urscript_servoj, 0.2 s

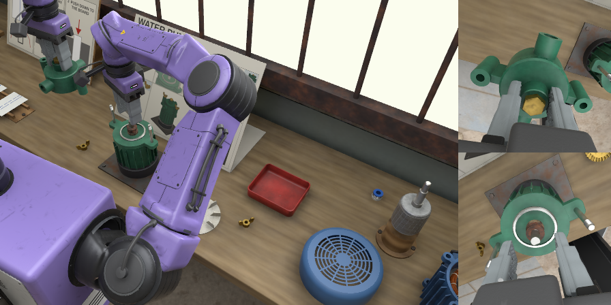R joints 126 6 70 89 99 92 -113, 435 61 189, 0 0 -100, -37 -93 0, 44. L joints 154 52 47 110 -18 -111 79, 436 252 270, 0 0 -100, 0 -100 0, 31. Torso joints 676. Base. Camera -149 -490 863, 62 30 -72, 46 -89 2
servoj([2.1978, 0.0995, 1.2144, 1.5554, 1.7360, 1.6085, -1.9752]) # right
rq_move(135) # right
servoj([2.6795, 0.9147, 0.8172, 1.9116, -0.3178, -1.9366, 1.3837]) # left
rq_move(170) # left
set_torso([0.676])
set_base([0.000, 0.000, 0.0000])

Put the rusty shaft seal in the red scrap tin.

servoj([2.1968, 0.1029, 1.2152, 1.5610, 1.7349, 1.6032, -1.9713]) # right
servoj([2.6835, 0.9122, 0.8182, 1.9095, -0.3114, -1.9413, 1.3862]) # left
rq_move(198) # left
set_base([0.000, 0.000, 0.0001])
